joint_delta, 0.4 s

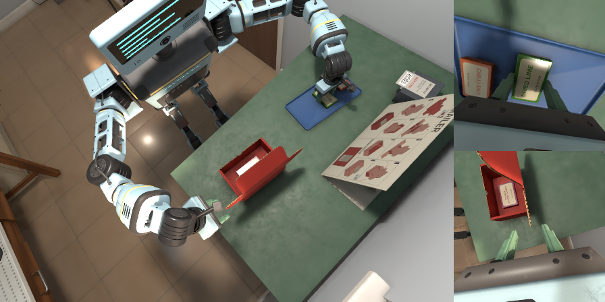R joints 131 26 -85 53 115 -92 -60, 652 -172 211, -1 43 -90, 100 1 0, 50. L joints 123 70 -100 94 91 -83 21, 504 460 21, 0 0 -100, -5 -100 0, 59. Torso joints 369. Base. Camera 797 -93 966, -36 7 -93, 58 80 -16

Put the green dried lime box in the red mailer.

R502500500500500499500500 L566501487503525454499495 T499 B500500500
